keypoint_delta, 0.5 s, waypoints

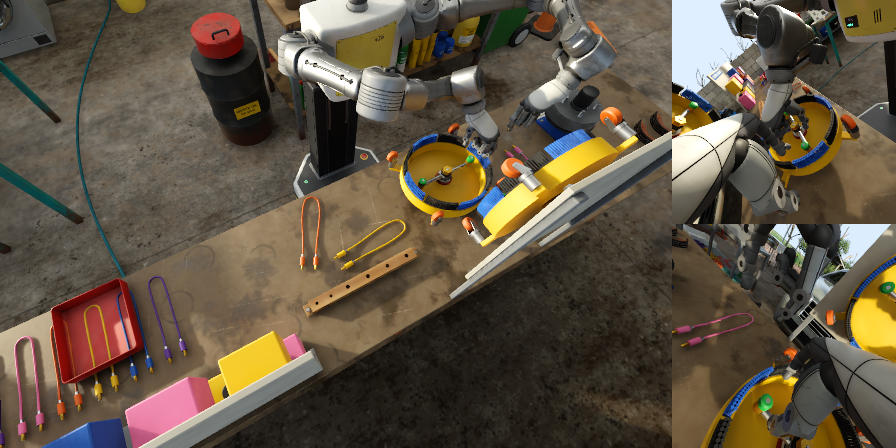R 464 865 705, 0 100 -3, 69 -2 -73, 36, tips 13 14 134, 17 87 135, 7 47 80, -11 44 71. L 577 787 741, -2 100 -3, 88 4 48, 35, tips 13 -15 133, 17 -86 135, 6 -47 80, -11 -43 71. Base. Camera 1024, 0 90 44, 100 0 0

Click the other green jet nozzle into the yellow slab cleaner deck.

R421411533495499503502500496t500500500i500499500m501501499r500500500 L500500500500499500500500500t500500500i500500500m500500500r500500500 B500500500
